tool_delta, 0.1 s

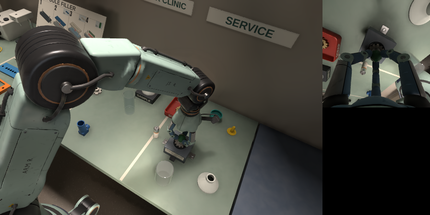R 125 621 416, 0 100 0, -54 0 -84, 22, tips 0 -19 145, 15 10 146, -17 8 146. Base. Camera 1526, 6 75 66, 100 -8 0

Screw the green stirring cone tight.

R500499498500500531486t500502499i496498498m504498498 B500500500
